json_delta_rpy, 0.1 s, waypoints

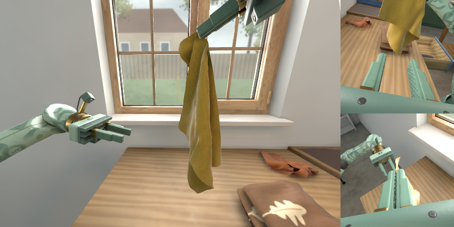R 557 -53 1287, 37 81 -46, 91 -41 1, 1. L 584 159 1033, -8 -98 -20, -100 9 -1, 35. Base. Head 3 14. Camera 281 5 1178, 97 5 -25, 5 -100 0

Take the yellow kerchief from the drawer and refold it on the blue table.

{"right": {"position": {"x": 0.7, "y": -0.2, "z": -1.7}, "rotation": {"roll": 0.0, "pitch": 0.0, "yaw": 3.5}, "grip": 0.00}, "left": {"position": {"x": 2.4, "y": -8.8, "z": 3.0}, "rotation": {"roll": -1.0, "pitch": 0.5, "yaw": -0.5}}, "base": {"forward": 0.3, "left": 0.0, "turn_left": 0.0}, "head": {"pan": -0.2, "tilt": 0.2}}
